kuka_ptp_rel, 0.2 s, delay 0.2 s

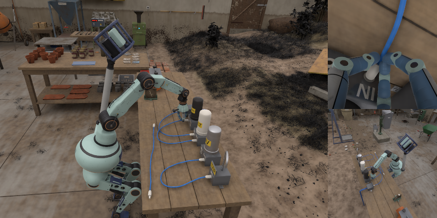R joints -20 28 82 -8 55 -62, 541 186 41, 8 -1 -100, 7 100 0, 2, tips 0 -13 146, 8 4 147, -1 5 146. Torso joints 93. Base. Camera 155 -1310 1015, 13 86 -50, 99 -13 4

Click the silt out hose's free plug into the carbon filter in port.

PTP_REL {A1 0.12, A2 0.45, A3 -0.72, A4 0.09, A5 0.28, A6 -0.19}
GRIP(57.9)
SET_thumb({thumb_x 0.0, thumb_y 0.5, thumb_z -1.0})
SET_index({index_x -0.5, index_y 0.0, index_z -1.5})
SET_middle({middle_x 0.5, middle_y -0.5, middle_z -1.5})
SET_base({forward -0.4, left 0.0, turn_left 0.03})
